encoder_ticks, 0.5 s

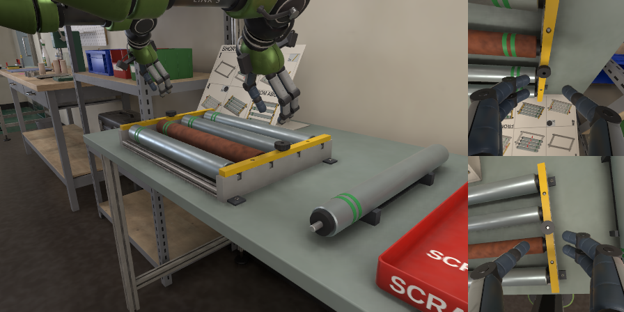R joints 0 -9 99 48 -72 77, 492 -131 975, 39 8 -92, -3 -99 -10, 48, tips 0 -33 146, 12 32 147, -12 32 147. L joints 3 -8 98 -48 -72 -76, 493 335 975, 39 11 -92, -3 99 10, 47, tips 0 33 146, 12 -32 147, -12 -32 147. Torso joints 842. Base. Camera 17 -572 1111, 61 72 -34, 76 -65 -3
2049,1951,3175,2590,1231,2920,48,0,-33,146,12,32,147,-12,32,147,2084,1961,3165,1503,1232,1179,47,0,33,146,12,-32,147,-12,-32,147,842,0,0,2048

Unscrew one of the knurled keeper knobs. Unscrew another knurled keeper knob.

2050,1950,3176,2591,1230,2920,49,0,-33,145,12,32,147,-12,32,147,2084,1959,3166,1502,1233,1181,48,0,33,146,12,-32,147,-12,-32,147,841,1,0,2048
